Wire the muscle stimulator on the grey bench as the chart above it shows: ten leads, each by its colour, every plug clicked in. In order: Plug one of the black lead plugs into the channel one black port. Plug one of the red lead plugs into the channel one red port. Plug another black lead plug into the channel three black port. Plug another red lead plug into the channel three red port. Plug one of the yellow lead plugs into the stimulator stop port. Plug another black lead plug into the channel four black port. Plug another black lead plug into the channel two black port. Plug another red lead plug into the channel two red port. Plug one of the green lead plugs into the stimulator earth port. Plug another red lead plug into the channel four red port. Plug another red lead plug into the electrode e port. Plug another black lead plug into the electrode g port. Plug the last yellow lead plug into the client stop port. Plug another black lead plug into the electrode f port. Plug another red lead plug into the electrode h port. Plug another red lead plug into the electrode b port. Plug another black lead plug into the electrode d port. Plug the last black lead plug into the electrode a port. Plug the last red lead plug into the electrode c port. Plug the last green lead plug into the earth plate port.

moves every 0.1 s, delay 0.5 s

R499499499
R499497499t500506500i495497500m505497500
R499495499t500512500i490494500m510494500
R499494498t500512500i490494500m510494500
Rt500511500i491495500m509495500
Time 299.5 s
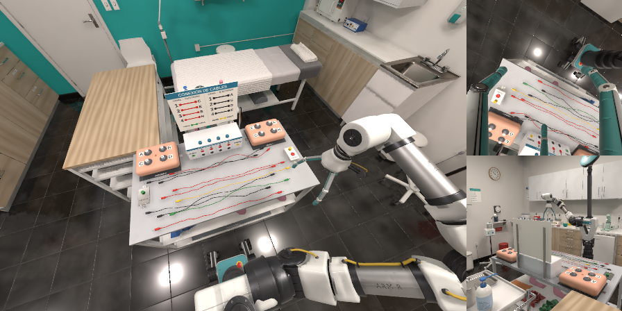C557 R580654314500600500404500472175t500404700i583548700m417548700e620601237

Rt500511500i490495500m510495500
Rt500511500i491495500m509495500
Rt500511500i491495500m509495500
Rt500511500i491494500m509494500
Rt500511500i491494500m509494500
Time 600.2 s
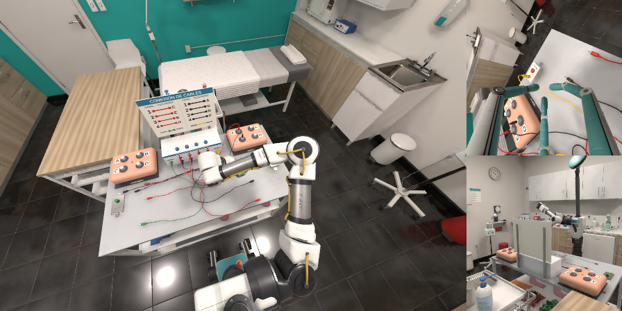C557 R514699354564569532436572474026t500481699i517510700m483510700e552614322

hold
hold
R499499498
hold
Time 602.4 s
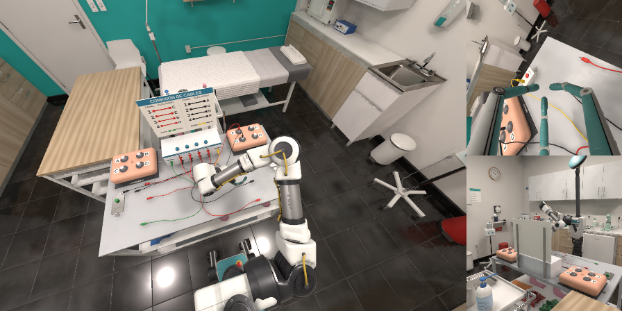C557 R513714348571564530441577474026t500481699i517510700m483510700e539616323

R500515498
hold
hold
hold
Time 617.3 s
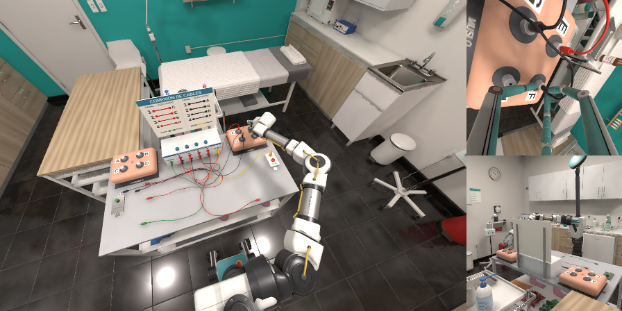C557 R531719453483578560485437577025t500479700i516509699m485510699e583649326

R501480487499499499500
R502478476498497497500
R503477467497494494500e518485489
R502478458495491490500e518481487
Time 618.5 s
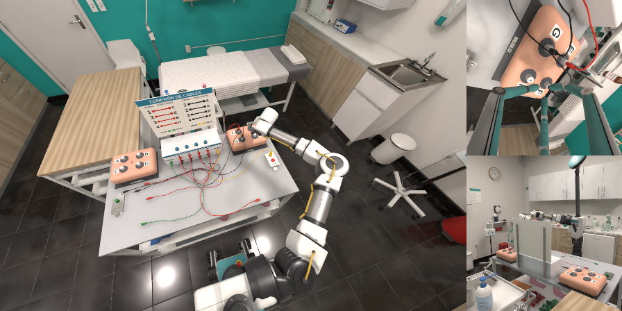C557 R531705431489586550462450578026t500481699i517510699m483510700e592637319

R493498449490485482500
R492499449490485482500
R492501449489485482500
R492503449490485482500
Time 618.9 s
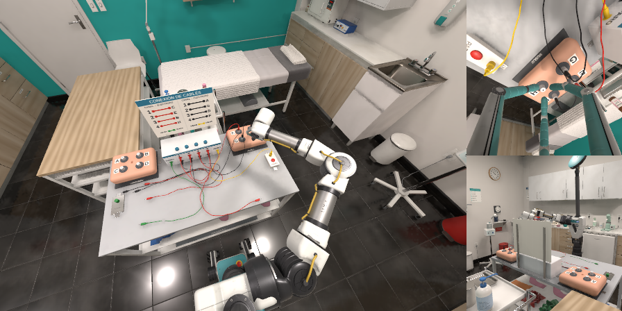C557 R531703414499592540440468573026t500481699i517510699m483510700e593632316

R492504449490485482500e488489502
R491506449490485482500e486487502
R491506450490485483500e484488503
R491508449490485483500e481490505
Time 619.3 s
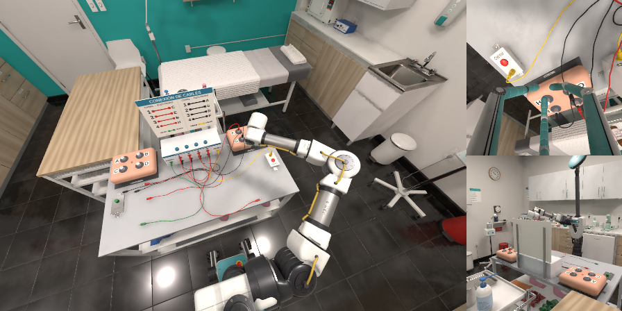C557 R530703397512594531424489564026t500481699i517510699m483510700e591627315

R491510450490485482500
R491511450490485482500
R491513450490485482500
R491515450490485482500
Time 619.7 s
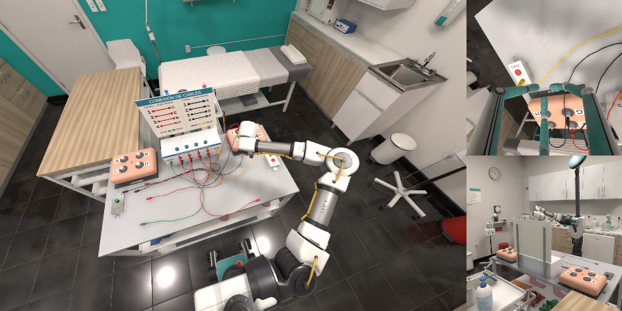C557 R528705380526593524414512549026t500481699i517510699m483510700e587623316

R490516450490485483500e468496510
R490518451490485483500e464498511
R491520451490485482500e461500512
R491522452490485482500e457504513
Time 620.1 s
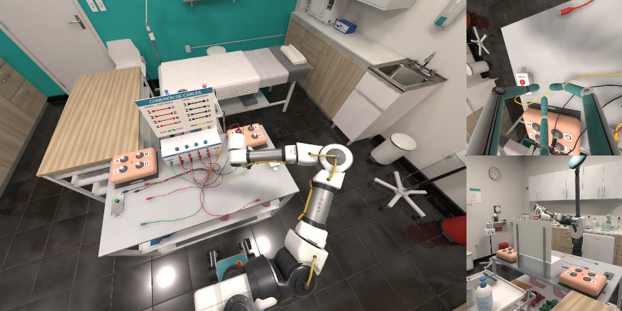C557 R527709364541589520411534531026t500481699i517510699m483510700e580620318

R491524453490485482500e454509514
R491527453491485483500e451511513
R491529454491485483500
R492531455492487485500
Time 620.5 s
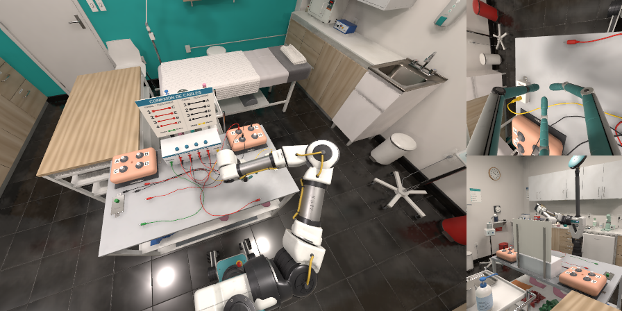C557 R525714348555582519416553512026t500481699i517510699m483510700e568619321

R492532458493489488500
R494531463495493491500
R495529469497496495500
R497522477
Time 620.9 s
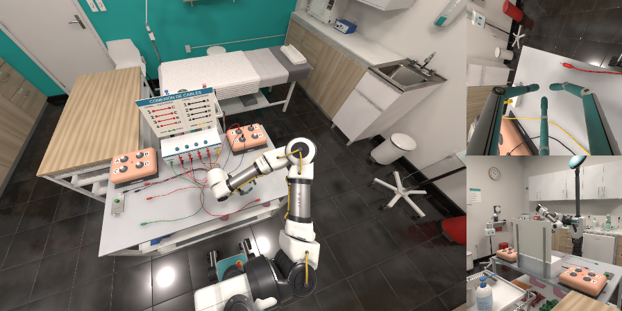C557 R523723333567571522429569491026t500481699i517510699m483510700e551621326

R498516484
R499508490
hold
hold
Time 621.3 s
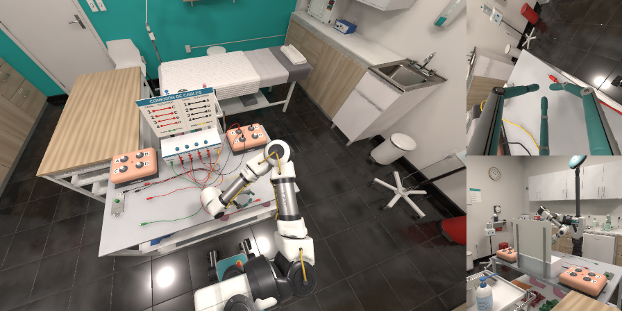C557 R522733321572564525439577480026t500481699i517510699m483510700e537629329

hold
R499499499
hold
Rt500495500i497498501m504498500
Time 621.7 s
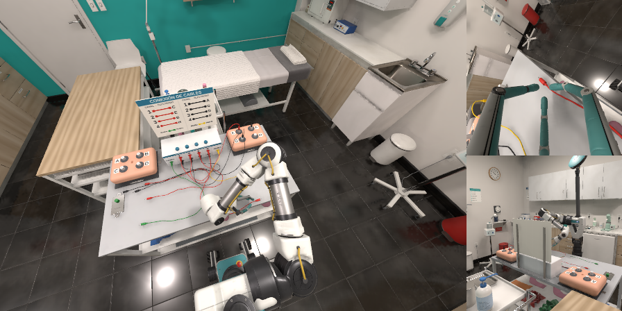C557 R521737317573564525439577479026t500481699i517510699m483510700e534633329

R499499499
Rt500495500i496498501m504497500
Rt500497500i496498500
hold
Rm501500500
hold
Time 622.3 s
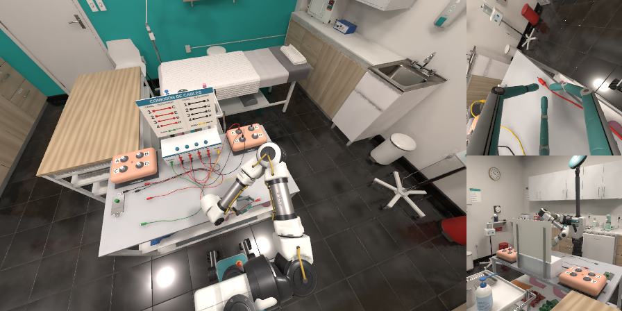C557 R521737317572564525439577479025t500477700i515509700m486508700e534633329

hold
hold
hold
R504501500
R509503502
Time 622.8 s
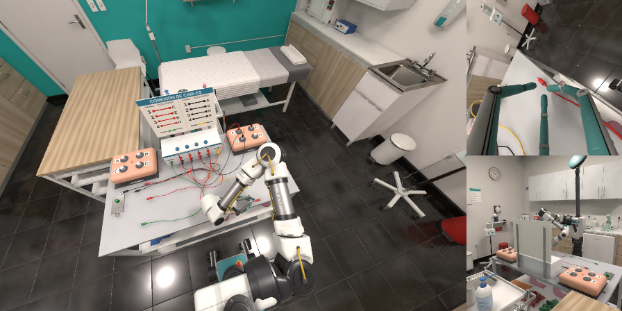C557 R521737317572564525439577479023t500474700i511507700m489507700e534633329

R516506505500499500500
R521509506
R522510506
R519511505
R512510503
R507510501
R503508500
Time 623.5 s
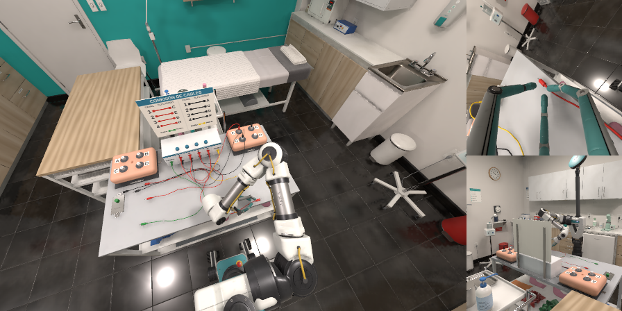C557 R525738319572564525439577479023t500474700i511507700m489507700e538634330

R501506500
hold
hold
hold
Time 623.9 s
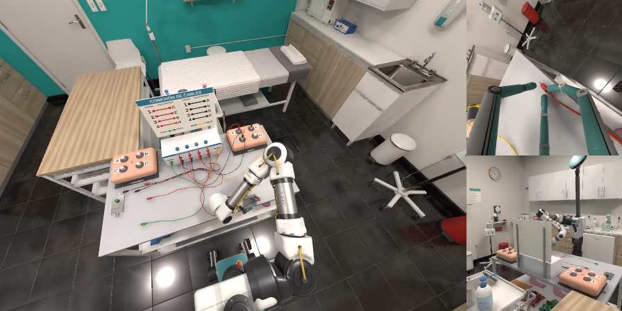C557 R530742320572564525439576479023t500474700i511507700m489507700e542636331

Ri500500499
Ri500501499
hold
Ri497498501m503498501
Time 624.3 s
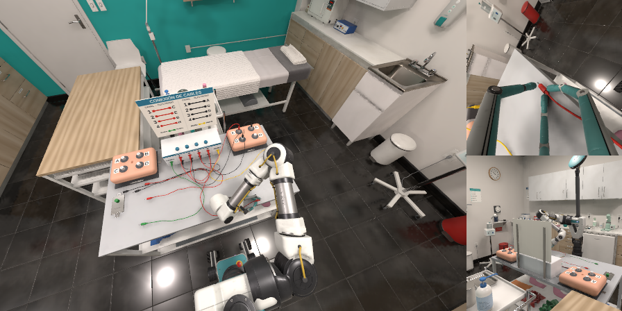C557 R531744321572564525439577479022t500474700i511506700m489507700e542637331

Ri497498501
hold
Ri496498500m505498499
Ri495497499m507497498
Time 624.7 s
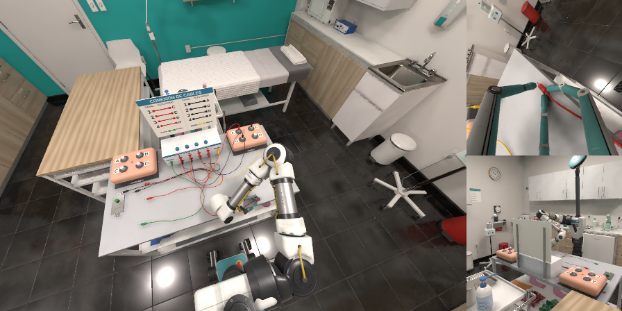C557 R531744321572564525439576479022t500474700i511507699m489506699e542637331

Rm508497497
Ri493498498m508498497
Ri491499497m508499497
Ri491500497m508500498
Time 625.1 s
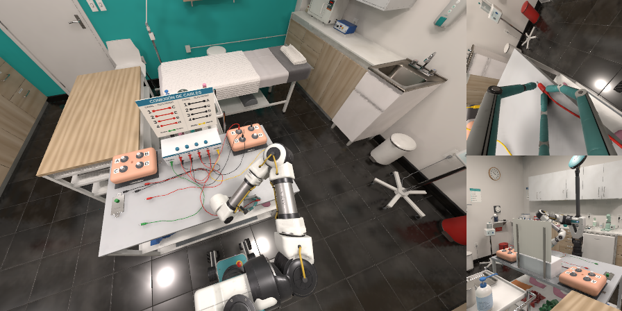C557 R531744321572564525439576479018t500474700i509505700m491505701e542637331

Ri490501497m508501498
hold
hold
hold
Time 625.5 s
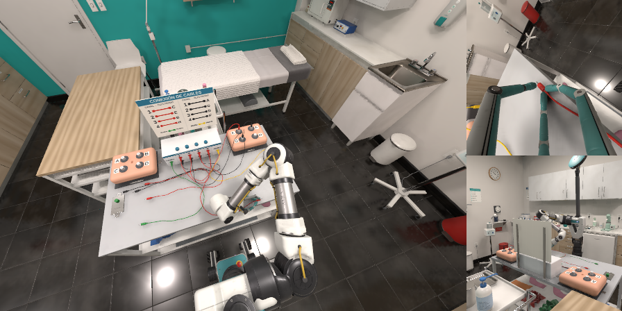C557 R531744321572564525439576479016t500474700i509504700m493503700e542637331

R499497498
R500494499
R501487504
R503478511500501501500
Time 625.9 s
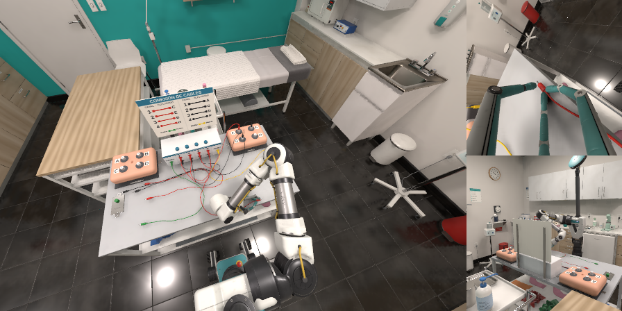C557 R531744321572564525439576479017t500474700i508505700m493504700e542637331

R506469520501503505500
R508463526503505508500
R508466525503506510500e549471486
R506473521503506509500
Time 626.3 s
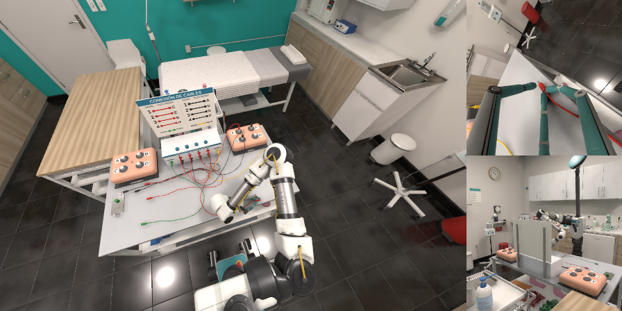C557 R531743321572564525439576479017t500474700i508506700m493504700e542636331

R503483513502504506500
R501491506502502503500
hold
hold
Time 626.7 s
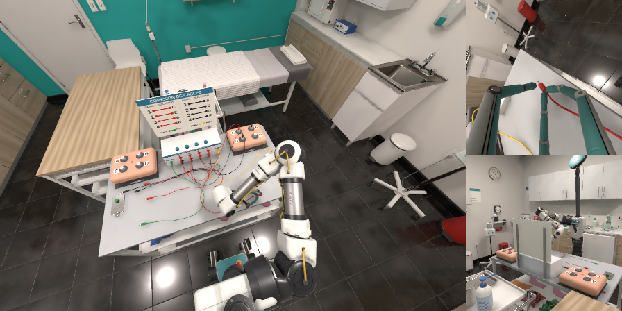C557 R533733329568569523433572483017t500474700i508506700m493504700e555627328

hold
R501495503501501502500
R502491508502503505500
R504483518503506510500
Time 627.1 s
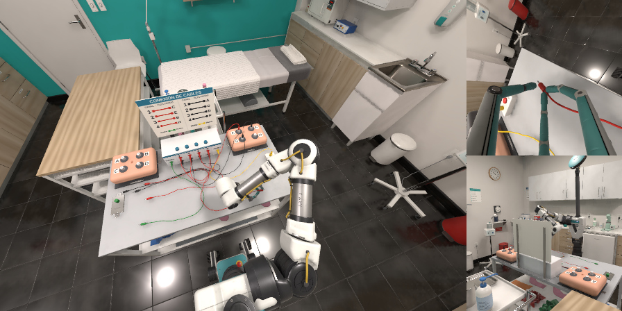C557 R534729332565573522428568487017t500474700i508506700m493504700e561624326

R506477527504509514500
R508472534505511518500
R509469538506512520500
R510469541507512521500
R510470543507512521500e551503474
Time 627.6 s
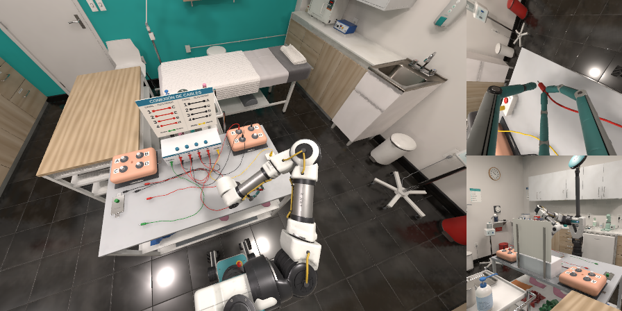C557 R534728333563574522426566489017t500474700i508506700m493504700e566623324

R509471544507512520500e546506476
R508472545507513520500e539509479
R508475545507513521500e534513482
R508476546507513521500
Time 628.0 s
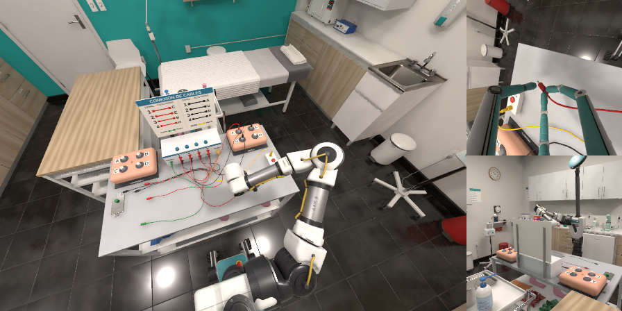C557 R536720345550585519414550502017t500474700i508506700m493504700e585621317

R508478546507512521500
R508479546507512521500
R508482546507513521500
R507483547507513521500e516514492
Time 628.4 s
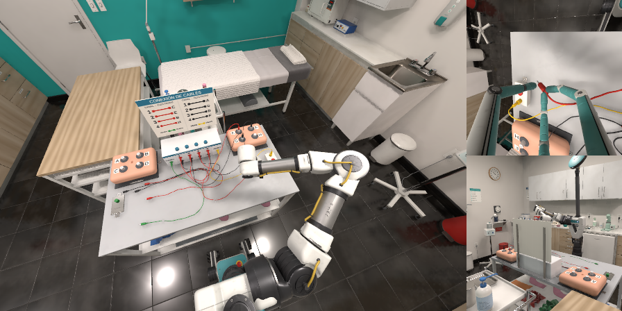C557 R537712360531593520406528518017t500474700i508506700m493504700e598624310

R507485547507513521500e512512494
R506486548507513521500
R506489548507513521500
R505491549508513521500
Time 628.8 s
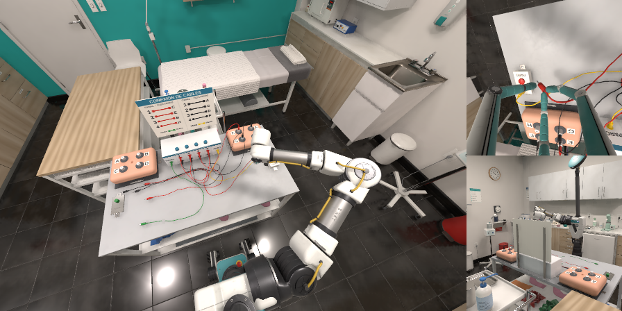C557 R538706376511597523406503533017t500474700i508506700m493504700e606628305

R504494549508513521500
R503496549508513521500e502514504
R503501548507513520500e499513506
R501504548507512520500e497514508
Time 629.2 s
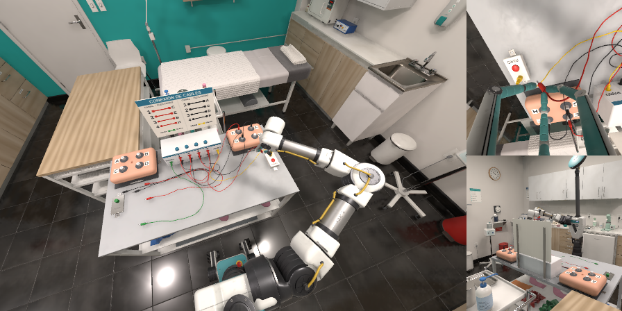C557 R539701392492595529414479546017t500474700i508506700m493504700e609632304

R499509547506511519500e494517511
R498514547506510517500e489515515
R496518542505508513500
R495519537504506508500
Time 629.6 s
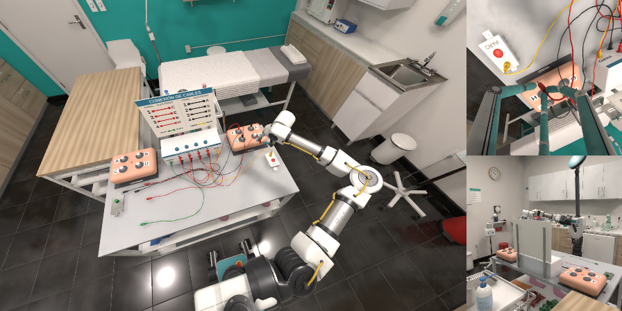C557 R539699409475589539429456555017t500474700i508506700m493504700e609636305

R495516527
R496512517
R497506508501500501500
hold
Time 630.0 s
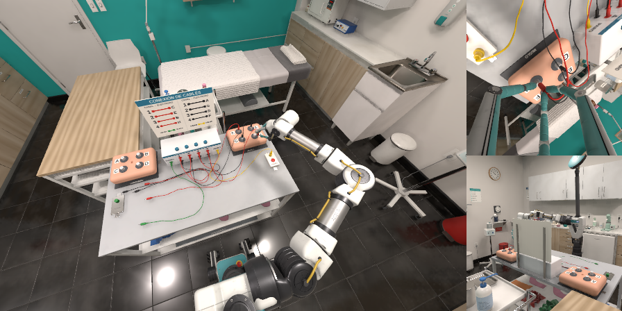C557 R538703425463580547447440560017t500474700i508506700m493504700e606641309

R499500500
hold
hold
hold
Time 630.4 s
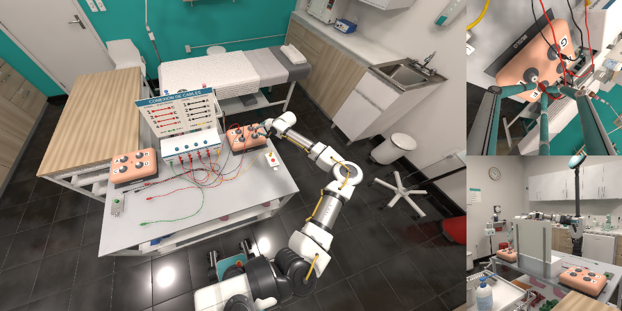C557 R537708435461577550452436561017t500474700i508506700m493504700e602643313

R499498498500501500500
R499498497
R499499496500500498500
R500500495500500497500
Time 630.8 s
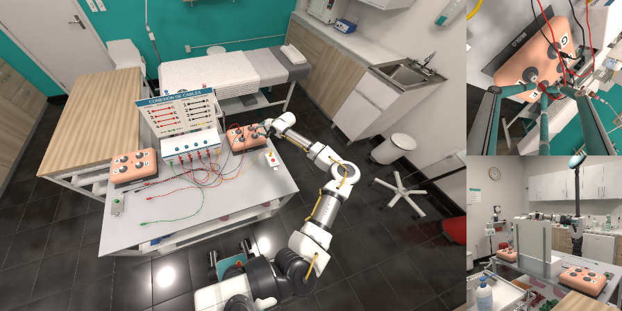C557 R537708435460577551453436560017t500474700i508506700m493504700e602643313

R500502495500500496500
R499503495
R499504497
R499504499500500499500
R499504500
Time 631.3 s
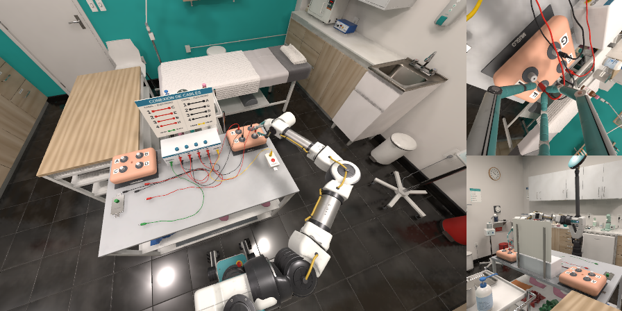C557 R537709435461577551452436560017t500474700i508506700m493504700e602643313

R498503501
R498502502
R498502501
R498503500
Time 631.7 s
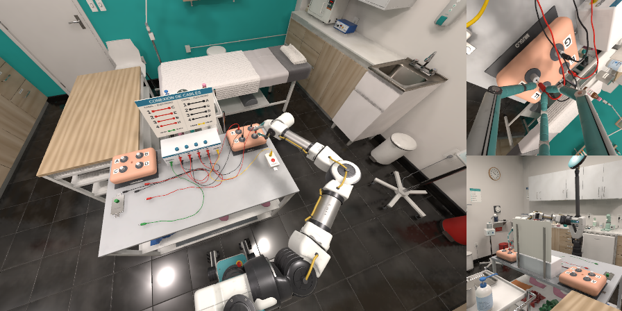C557 R537710434463578551451438561017t500474700i508506700m493504700e602643313

R499504498
R500504497
R500504497
hold
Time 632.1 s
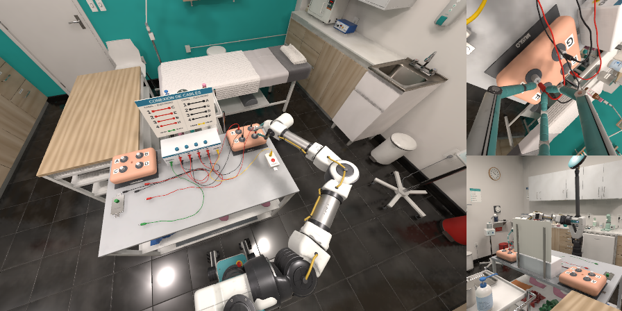C557 R537712435464578550450438561017t500474700i508506700m493504700e601644314

hold
hold
R499503498
R500505498
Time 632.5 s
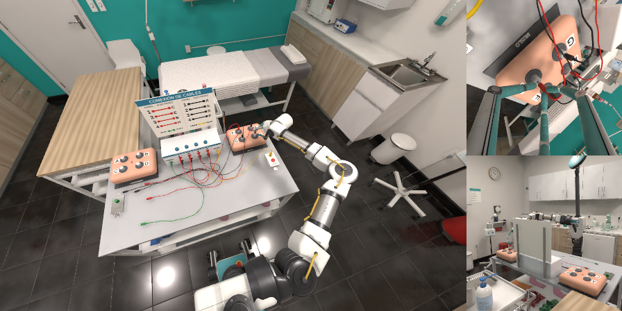C557 R537713435464578551450438560018t500474700i508507700m493505700e601644314

R500507497
R500509497
R501510496
R501510496
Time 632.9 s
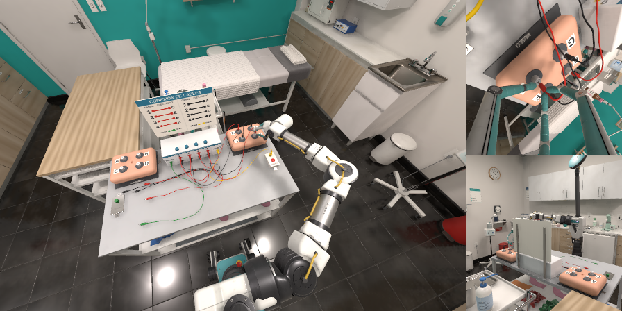C557 R537713436463578551450437560018t500474700i508508700m493506700e601645314

R502512495i491495497m505497498
R502513496i495496498m505496498
R502514496m506494498e499502501
R502514496i497494499
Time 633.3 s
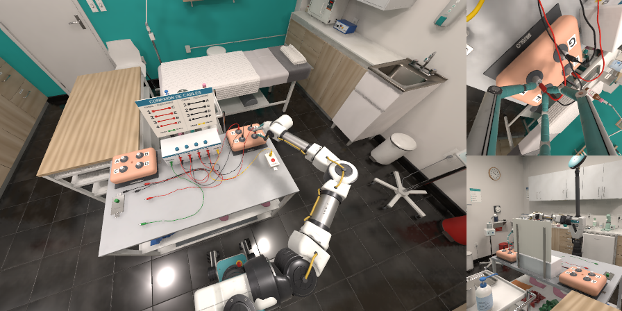C557 R537714435463578551451437560020t500474700i508509701m493507700e601645315

hold
hold
hold
R500508498i497495499m504494499
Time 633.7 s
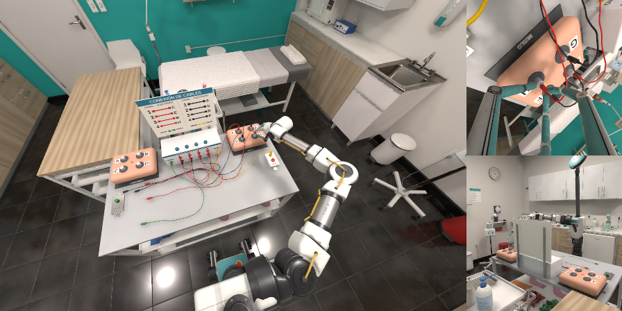C557 R537716435463577552451437560023t500474700i507512700m492510700e602646315

R500506498i499498500m501498500
R499503499i501500500m499500500
R498499500t500499500i501500500m499500500
R498495500t500501500
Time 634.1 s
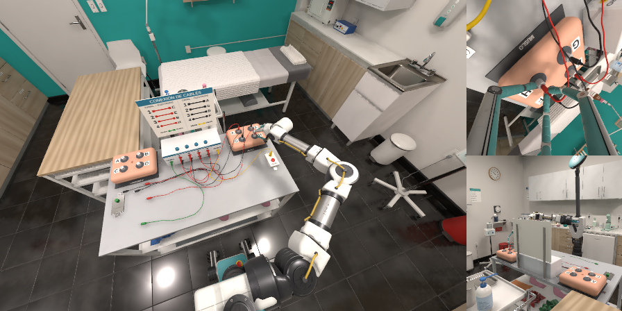C557 R538717435463577552451436560024t500474700i508512701m492511700e602646315

R499490499t500502500
R501485496t500504500
R505480490t500504500
R512475481t500504500
R519471472t500503500i505499499m494500499
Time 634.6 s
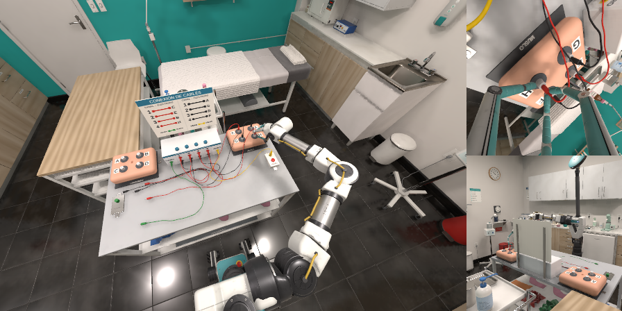C557 R537717435463578551451437560026t500473700i510513701m491512700e602645314

R525467462t500502500i507499499m492500499e533496468
R529465455i506498499m493499499e538499461
R530467450m497499500e538503459
R528470449
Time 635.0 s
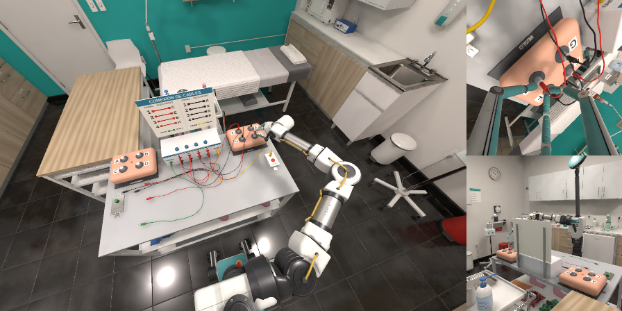C557 R539712432464578551450438561022t500478700i510513701m491511700e605644311

R523476452
R518481457i500499500
R512487467
R508492477
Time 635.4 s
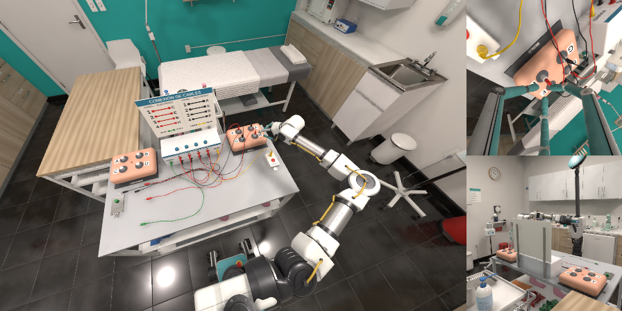C557 R548701419464578551451437560026t500480699i516511699m483510699e617643299

R504495487
hold
hold
hold
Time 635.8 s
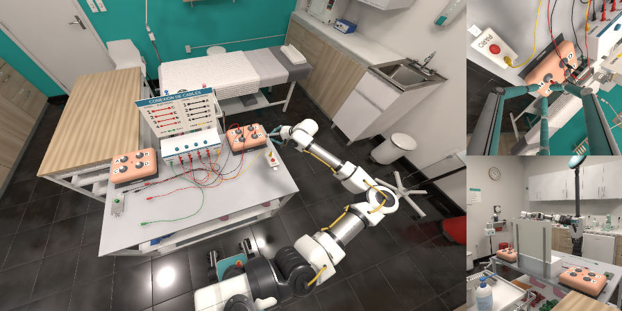C557 R555695405464578551451437560026t500480699i516510699m483510699e626648288

hold
B500502500
B501507500
B501514500
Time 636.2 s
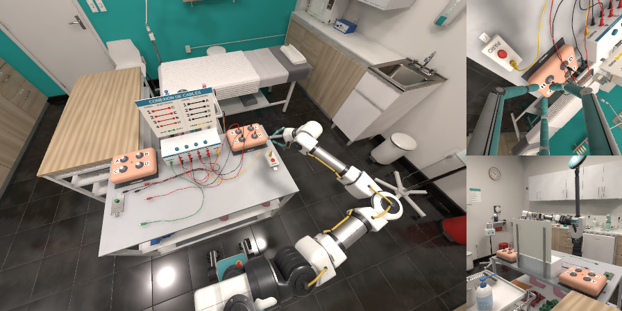C557 R556694402464578551450438561026t500480699i516510699m483510699e627649286

B501522500
B502529500
B503535500
B503541500
B503547500
